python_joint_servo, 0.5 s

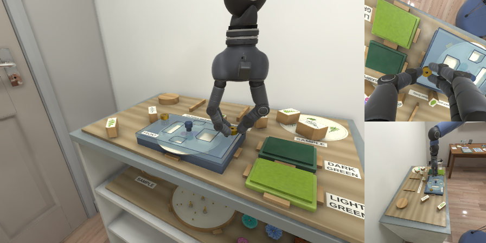R joints 90 59 -110 103 -71 -5 19, 698 -441 75, -1 0 -100, -41 91 0, 11, tips 0 -17 175, 15 16 177, -15 17 177. Torso joints 809. Camera 321 -587 276, 70 57 -43, 61 -79 -5
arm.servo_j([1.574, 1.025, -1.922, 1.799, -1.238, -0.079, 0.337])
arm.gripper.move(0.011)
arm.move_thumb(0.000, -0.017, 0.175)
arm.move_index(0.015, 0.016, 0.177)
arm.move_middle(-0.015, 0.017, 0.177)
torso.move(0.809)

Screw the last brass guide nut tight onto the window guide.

arm.servo_j([1.635, 1.006, -2.007, 1.799, -1.202, -0.053, -0.652])
arm.gripper.move(0.000)
arm.move_thumb(0.000, 0.002, 0.166)
arm.move_index(0.015, 0.001, 0.171)
arm.move_middle(-0.015, 0.001, 0.170)
torso.move(0.808)
